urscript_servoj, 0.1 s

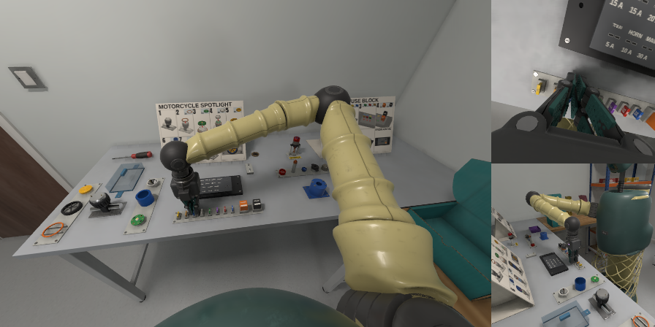R joints 107 30 77 124 100 79 -76, 543 23 32, 0 0 -100, -21 -98 0, 5. Torso joints 495. Base. Head -20 39. Camera 131 -30 535, 73 -27 -63, -34 -94 0
servoj([1.8694, 0.5188, 1.3470, 2.1658, 1.7478, 1.3708, -1.3323])
rq_move(243)
set_torso([0.495])
set_base([0.000, 0.000, 0.0000])
set_head([-0.3496, 0.6803])

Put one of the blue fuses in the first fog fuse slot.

rq_move(255)
